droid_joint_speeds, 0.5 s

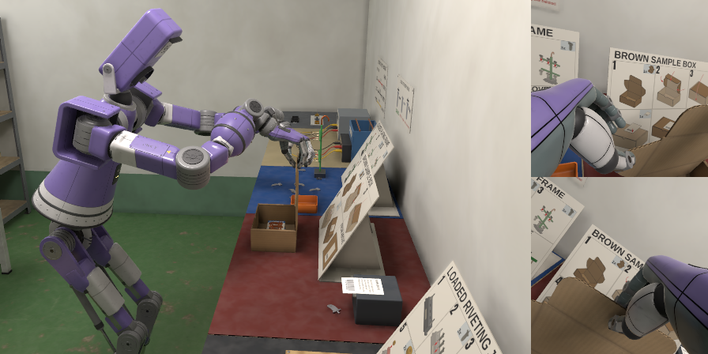R joints 98 15 -61 89 27 -88 57, 638 5 1080, 24 0 -97, 97 1 24, 0, tips 15 38 124, 21 52 125, 4 53 125, -13 52 122. L joints 82 48 -48 82 88 -49 34, 638 168 1038, 1 -73 -69, -100 0 -1, 34, tips 15 -22 125, 21 -72 126, 4 -71 125, -12 -71 122. Torso joints 447. Base. Camera 685 -1590 1586, -9 94 -33, 100 9 0

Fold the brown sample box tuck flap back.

[-0.09, 0.08, -0.07, 0.24, -0.25, 0.02, 0.15, 1.00, 0.004, 0.022, -0.011, 0.000, -0.014, -0.007, 0.000, -0.007, -0.003, 0.000, -0.002, -0.002, 0.00, 0.00, 0.00, 0.00, 0.00, 0.00, 0.00, 0.64, 0.000, 0.000, 0.000, 0.000, 0.000, 0.000, 0.000, 0.000, 0.000, 0.000, 0.000, 0.000, 0.000, 0.000, 0.000, 0.000]
